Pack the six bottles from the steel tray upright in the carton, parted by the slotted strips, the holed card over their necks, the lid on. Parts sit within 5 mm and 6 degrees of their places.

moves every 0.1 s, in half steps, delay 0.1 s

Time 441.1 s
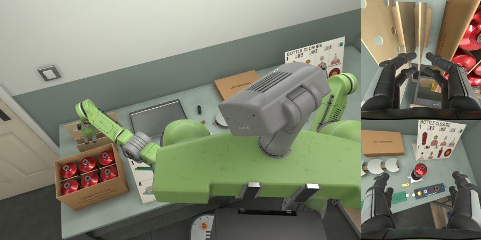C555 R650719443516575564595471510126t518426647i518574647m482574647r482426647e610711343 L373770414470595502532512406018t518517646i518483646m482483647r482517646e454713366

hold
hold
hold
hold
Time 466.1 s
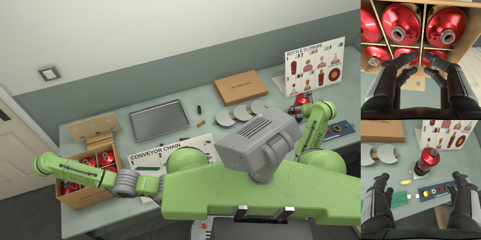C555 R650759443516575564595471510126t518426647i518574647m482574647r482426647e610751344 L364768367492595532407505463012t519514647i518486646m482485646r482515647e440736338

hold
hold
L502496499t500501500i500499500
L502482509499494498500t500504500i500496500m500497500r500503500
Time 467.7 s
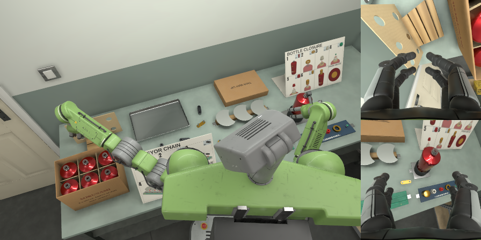C555 R649760443516575564595471510126t518426647i518574647m482574647r482426647e610752344 L362761422478594525484522404020t519518647i518482646m482482647r482518647e440722366

L500502606519444497500
L498518589517454498500
L499534569516464500500
L501542544511476501500
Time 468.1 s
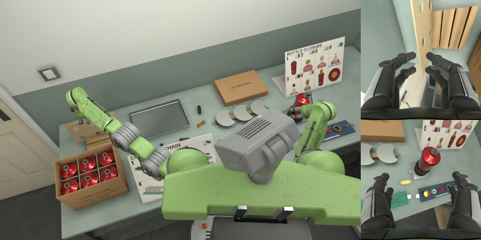C555 R650760443516575564595471510126t518426647i518574647m482574647r482426647e610752343 L362764443472592525521532407020t519518647i518482646m482482647r482518647e440714379

L500538524508486501500
L501524507
L500508500501498502500
hold
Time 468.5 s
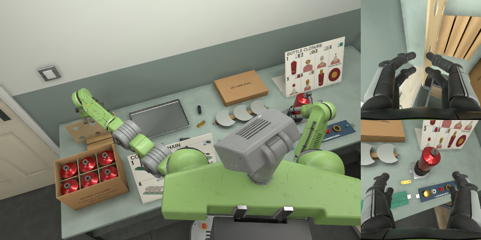C555 R649760443516575564595471510126t518426647i518574647m482574647r482426647e610752343 L361771449470591527529536411020t519518647i518482646m482482647r482518647e440715382

L503498497
hold
hold
hold
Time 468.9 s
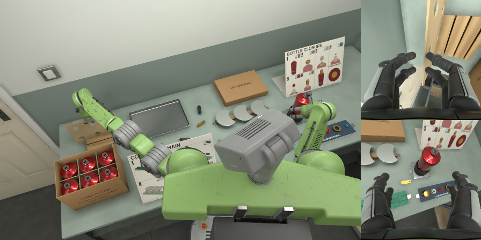C555 R650760443516575564595471510126t518426647i518574647m482574647r482426647e610752343 L361771449469591526529536411020t519518647i518482646m482482647r482518647e440715382

L503514495
L505532493
L503542495
L502534496
L503520497
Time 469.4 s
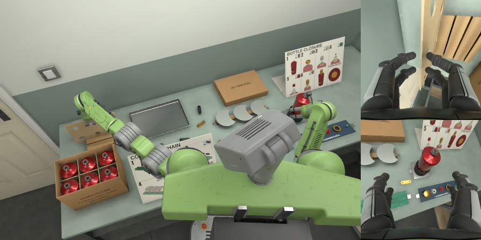C555 R650760443516575564595471510126t518426647i518574647m482574647r482426647e610752343 L361777448469591526529535411020t519518647i518482646m482482647r482518647e440719382

hold
hold
hold
hold
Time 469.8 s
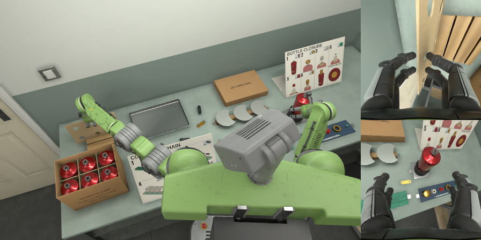C555 R649760443516575564595471510126t518426647i518574647m482574647r482426647e610752343 L361779448469591526529536411020t519518647i518482646m482482647r482518647e440720382

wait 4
Lt500495500i500504500m500505500r500495500
hold
Lt500495500i500504500m500505500r500495500
Lt500495500i500505500m500505500r500495500
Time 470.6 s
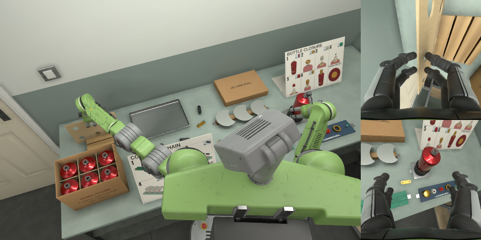C555 R649760443516575564595471510126t518426647i518574647m482574647r482426647e610752343 L361779448469591526529536411016t519515647i518484646m482484647r482516647e440720382

Lt500495500m500505500r500495500
Lt500495500i500505500m500505500r500495500
Lt500500499i500505500m500500499r500495500
Li500505500m500500499r500495500
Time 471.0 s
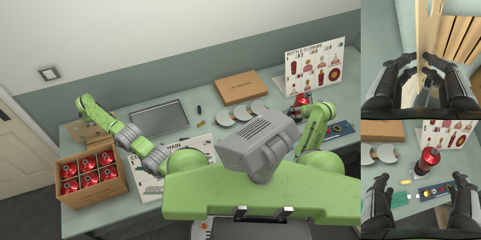C555 R650760443516575564595471510126t518426647i518574647m482574647r482426647e610752343 L361779448469591526529536411005t519510647i518489646m482488647r482509647e440720382

Lt500498499i500501500m500503499r500498500
L503496497t500490497i500509496m500513496r500491496
Lt500484493i500519489m500522490r500481489
Lt500481490i500526485m500528485r500475484
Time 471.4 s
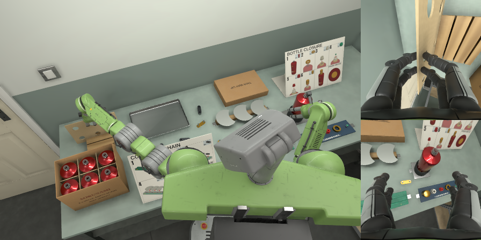C555 R649760443516575564595471510126t518426647i518574647m482574647r482426647e610752343 L361779448469591526529536411002t519509647i518492647m482489647r482507647e440720382

Li500525486r500476486
Lr500477487
Li500524486
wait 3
L503476497e500502500
L504456499
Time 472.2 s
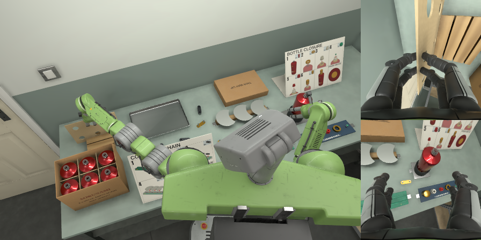C555 R649760443516575564595471510126t518426647i518574647m482574647r482426647e610752343 L362779448469592526529535411000t519508646i518493646m482490647r482505646e440720382

L510448505503500500500
L517452514503502500500
L535470528502506499500
L552486545500510500500i500522488m500524487r500476486
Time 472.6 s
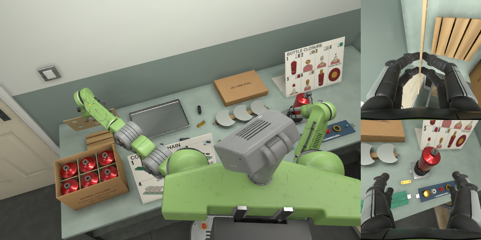C555 R650760443516575564595471510126t518426647i518574647m482574647r482426647e610752344 L364770450469591527528536411000t519508646i518494645m482492646r482506646e441718382

L572496565500516500500
L581498575500518500500
L580496574500518500500
L569498562500514500500
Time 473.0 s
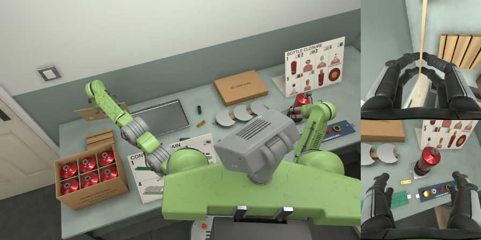C555 R649760443516575564595471510126t518426647i518574647m482574647r482426647e610752344 L378769464473591530518536408000t519508646i518493645m482492646r482506646e447718388

L551496543502510499500
L534498526502508499500
L518496511
L508498501
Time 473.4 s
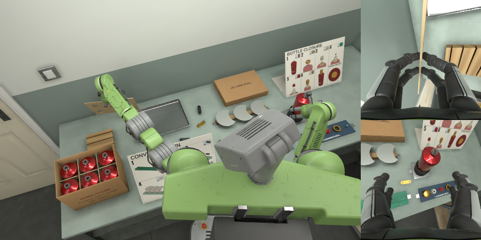C555 R650760443516575564595471510126t518426647i518574647m482574647r482426647e610752344 L388769473475591532512536407000t519508646i518493645m482492646r482506646e452716393

L503498497
hold
hold
B500499501
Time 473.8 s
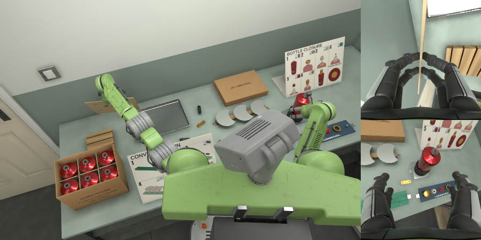C555 R649760443516575564595471510126t518426647i518574647m482574647r482426647e610752344 L388769474475591533511536407000t519508646i518493645m482492646r482506646e452716393

B501493506
Lt500482491i500521489 B504482515
B507468527
B509456537
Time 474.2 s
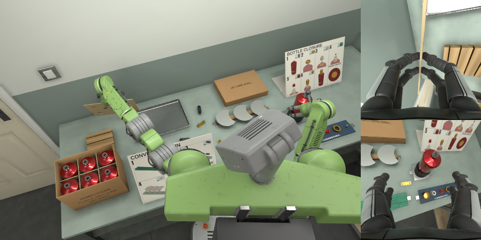C555 R649759446515575565595471512126t518426647i518574647m482574647r482426647e613752345 L387770470475591532514536408000t519508646i518493645m482492646r482506646e454716392

B511446546
B514440551
B515437554
B515437554
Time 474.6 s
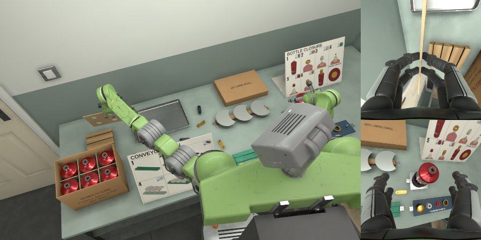C555 R654760463505575566593472525126t518426647i518574647m482574647r482426647e629752357 L391769451470591528526536411000t519507646i518493645m482492646r482506646e465716383

B514440552
B512447546
B510455539
B507466529
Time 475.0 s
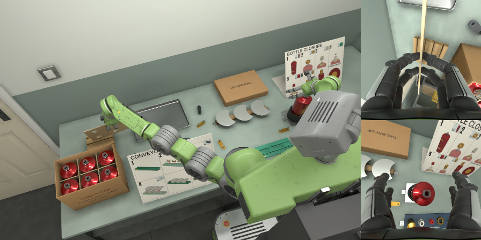C555 R655760482496575566588472538126t518426647i518574647m482574647r482426647e645752373 L396769432467591523539536415000t519507646i518493645m482492646r482506646e479716375

B504479518
R496496495
hold
hold
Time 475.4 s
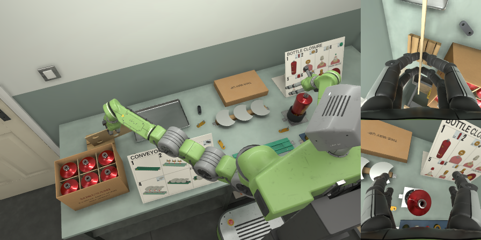C555 R655760488493575565586472542126t518426647i518574647m482574647r482426647e651752380 L399769427465591522542536417000t519507646i518493645m482492646r482506646e486716372

hold
Lt500481490i500520490r500475485
hold
hold
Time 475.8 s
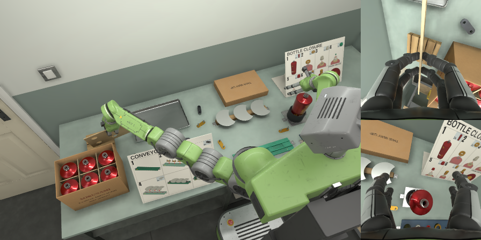C555 R654759487493575566586471542126t518426647i518574647m482574647r482426647e651752380 L397769426466591522543536417000t519507646i518493645m482492646r482506646e485716372

hold
hold
hold
L501484486503500500500
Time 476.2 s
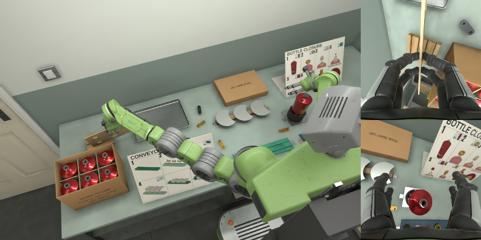C555 R654759487493575566586471542126t518426647i518574647m482574647r482426647e651752380 L398769426466591522543536417000t519507646i518493645m482492646r482506646e486716372

L499468472505502503500
L494444450511502504500
L488426431515502505500
L481404408519504507500
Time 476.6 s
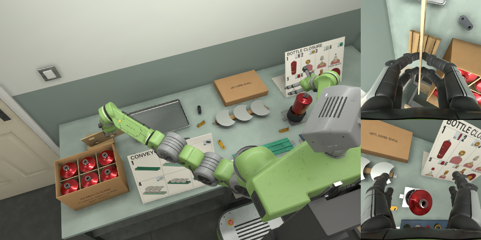C555 R654760487493575565586471542126t518426647i518574647m482574647r482426647e651752380 L396762419464589527541541419000t519507646i518493645m482492646r482506646e486719368

L478394392525504507500
L474396382528506508500
L473410378526506509500
L473434378526506509500
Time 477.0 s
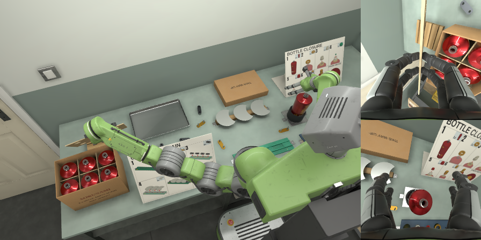C555 R654759487493575566586471542126t518426647i518574647m482574647r482426647e651752380 L391741398460581543535557426000t519507646i518493645m482492646r482506646e485718353

L475454379528506508500
L476478381528504508500
L474494385526504509500
L477508401522504507500
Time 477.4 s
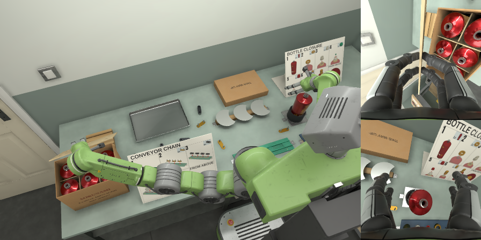C555 R654760487493575566586471542126t518426647i518574647m482574647r482426647e651752380 L385733374457569559529572437000t519507646i518493646m482492646r482506646e483718335

L483514419518504508500
L491524444512502505500
L495528464508500503500
L500518482504500502500
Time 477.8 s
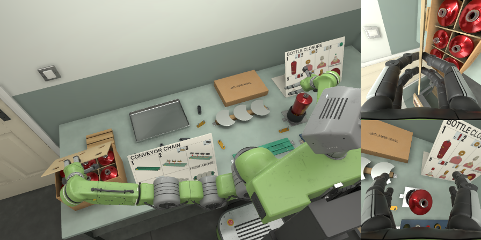C555 R654759487493575566586471542126t518426647i518574647m482574647r482426647e651752381 L381737359456559568525580446000t519507646i518493646m482492646r482506646e482722324

L502506493
hold
Lt499481489i500520491
hold
hold
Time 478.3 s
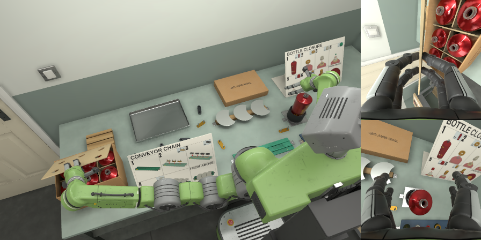C555 R654760487493575566586471542126t518426647i518574647m482574647r482426647e651752381 L381739357456558568524581446000t519507646i518493646m482492646r482506646e482723323

L503514500506500500500
L504530502508498501500
L502536499
L496526495
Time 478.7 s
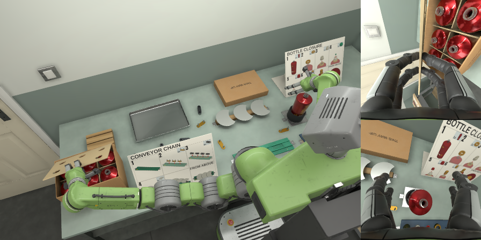C555 R654760487493575566586471542126t518426647i518574647m482574647r482426647e651752380 L381742358456556570525582449000t518507646i518493646m482492646r482506646e483726322

L492518494500500503500
L492514494498500504500
L499510496497500508500
L507512499498500510500
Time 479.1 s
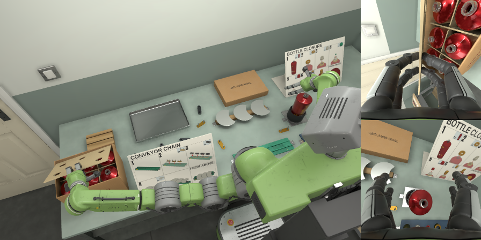C555 R654760487493575566586471542126t518426647i518574647m482574647r482426647e651752380 L379747357455556570524583449000t518507646i518493646m482492646r482506646e482728322

L513516502502498509500
L513520499508498503500
L512526492514500504500
L509530486519500507500
